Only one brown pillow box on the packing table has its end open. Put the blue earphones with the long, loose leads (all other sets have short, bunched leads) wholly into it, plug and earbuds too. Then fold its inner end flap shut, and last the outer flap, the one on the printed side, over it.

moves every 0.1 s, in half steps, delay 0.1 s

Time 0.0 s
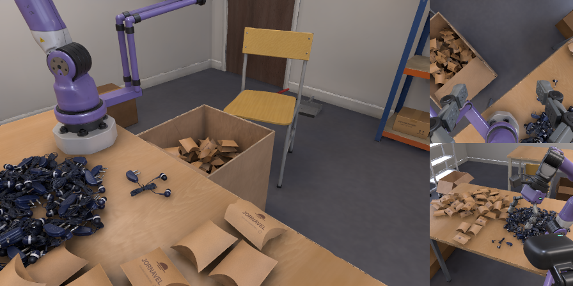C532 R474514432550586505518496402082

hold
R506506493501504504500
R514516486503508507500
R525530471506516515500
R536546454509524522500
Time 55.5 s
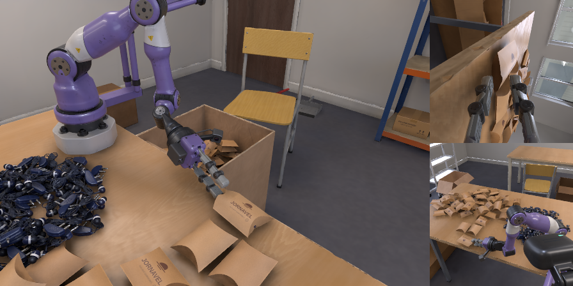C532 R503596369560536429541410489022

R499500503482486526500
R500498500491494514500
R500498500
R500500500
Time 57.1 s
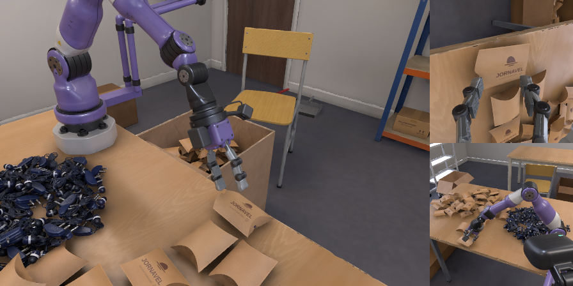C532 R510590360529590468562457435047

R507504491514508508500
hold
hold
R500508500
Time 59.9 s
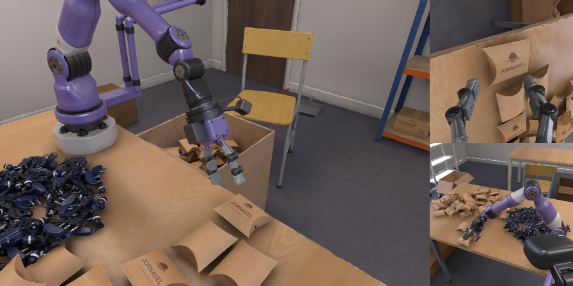C532 R505584365537583458555444438074

R466438539470500473508
R473452530474500478500
R480466521481500484500
R490482513
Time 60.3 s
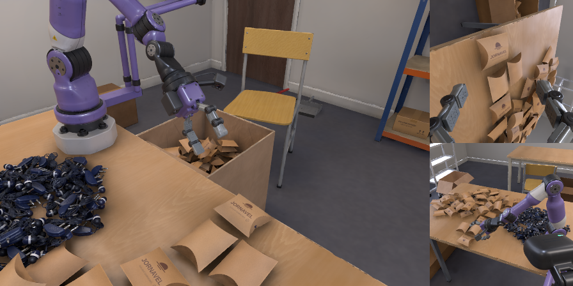C532 R499573372550565443543424451082

hold
R502500499500500500500
hold
hold
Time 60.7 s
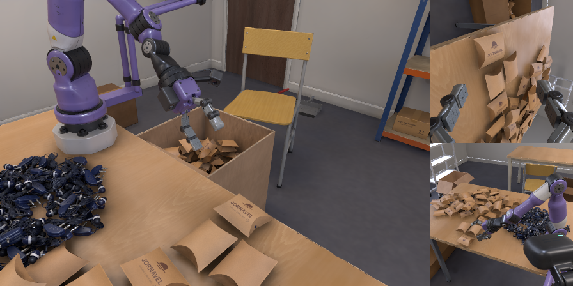C532 R499572372551564443543423452082

hold
hold
hold
hold
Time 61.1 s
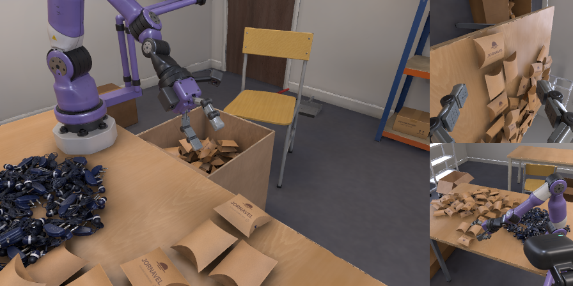C532 R499572372551564443543423452082

hold
hold
hold
hold
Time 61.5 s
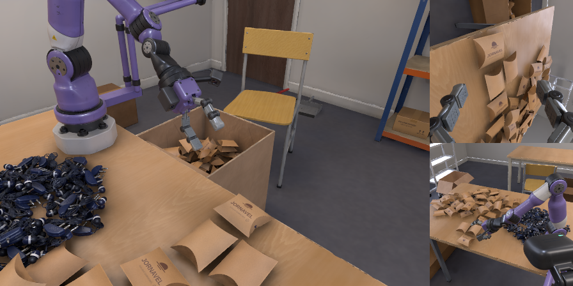C532 R499572372551564443543423452082

done
